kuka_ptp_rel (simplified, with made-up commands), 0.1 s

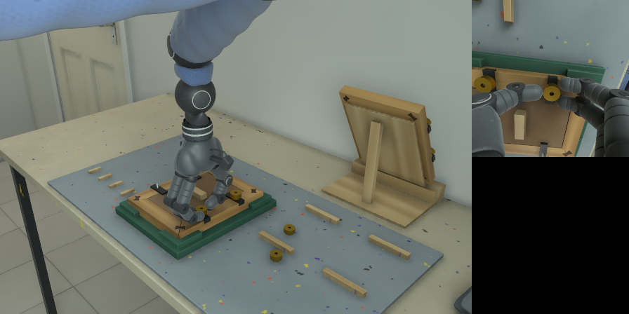R joints 104 41 -123 114 -64 -1 -24, 680 -242 62, 1 0 -100, -100 -6 -1, 22, tips 0 -23 158, 15 22 160, -15 22 160. Torso joints 719. Base. Camera 154 -921 614, 61 66 -44, 73 -68 -1

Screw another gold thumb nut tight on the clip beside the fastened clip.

PTP_REL {A1 1.24, A2 -0.34, A3 -1.64, A4 0.20, A5 1.44, A6 0.82, A7 -10.37}
GRIP(21.8)
SET_torso({t1 -1.9})
